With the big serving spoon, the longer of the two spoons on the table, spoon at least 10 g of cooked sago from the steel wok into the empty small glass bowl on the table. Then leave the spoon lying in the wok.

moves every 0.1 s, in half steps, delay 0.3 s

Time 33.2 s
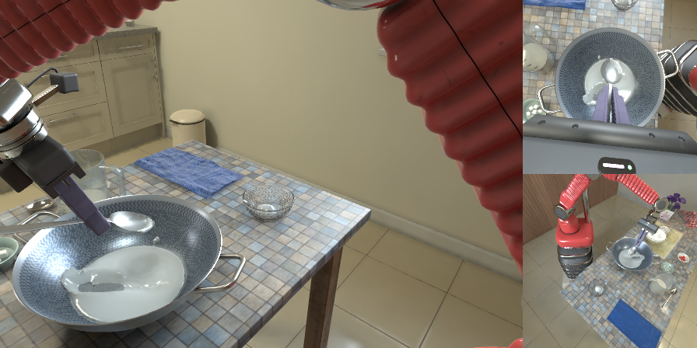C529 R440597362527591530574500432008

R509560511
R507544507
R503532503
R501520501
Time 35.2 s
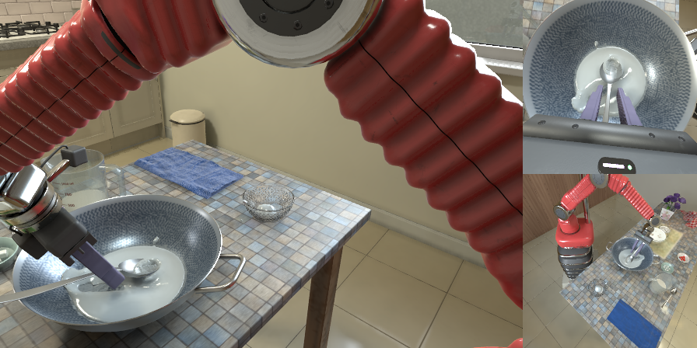C529 R442616364528591530574500432032

R497460497
R497444494
R494430492
R493420490
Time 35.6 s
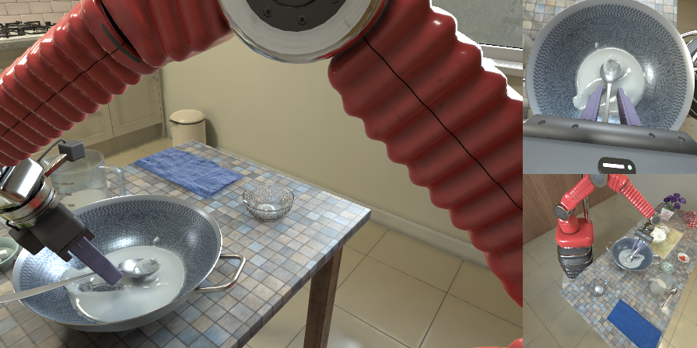C529 R442612364528591530574500432032

R493412490
R494420492
R495442493
R498468496
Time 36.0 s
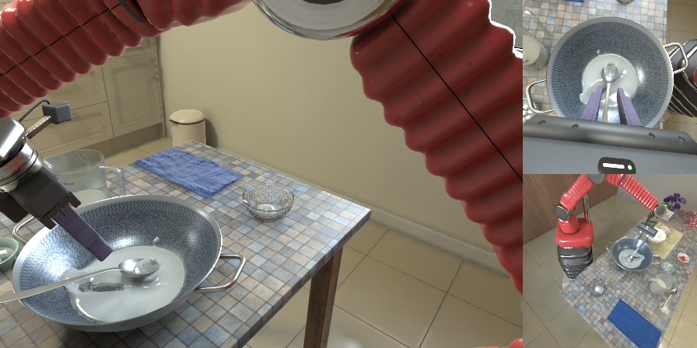C529 R440595362528591531574500432032

R499484499
hold
hold
hold
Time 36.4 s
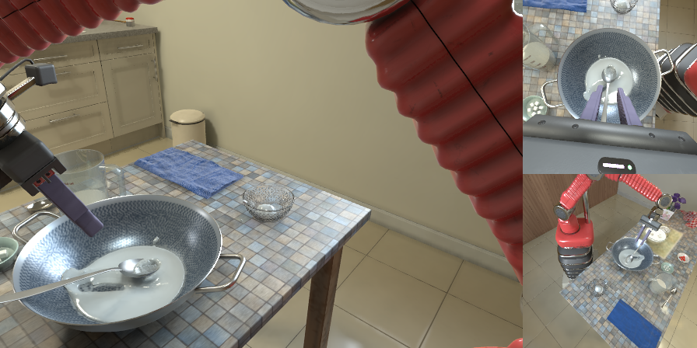C529 R439587361528591530574500432032

hold
hold
hold
hold
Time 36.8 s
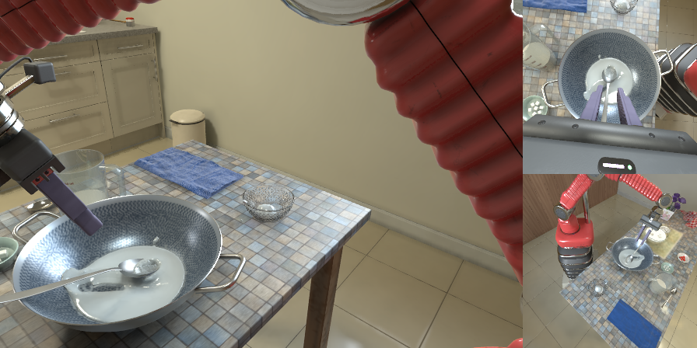C529 R439587361528591530574500432032

hold
hold
hold
hold
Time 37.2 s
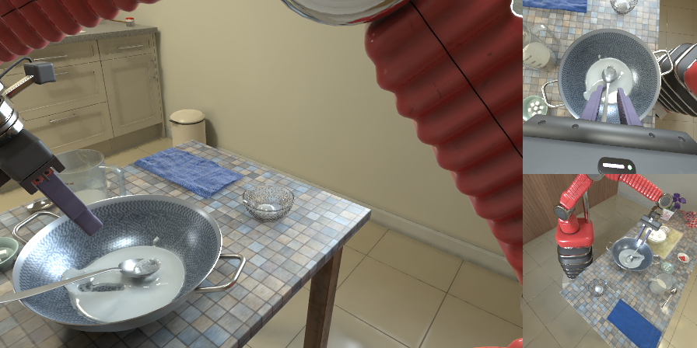C529 R439587361528591530574500432032

hold
hold
hold
hold
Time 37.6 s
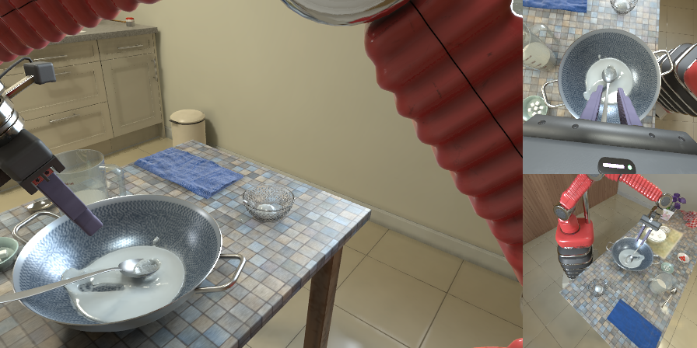C529 R439587361528591530574500432032

hold
hold
hold
hold
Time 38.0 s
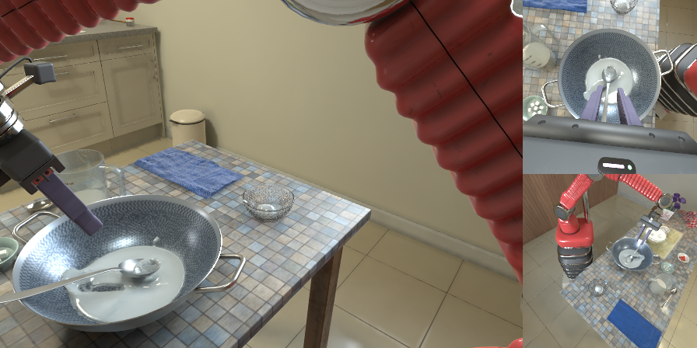C529 R439587361528591530574500432032

done
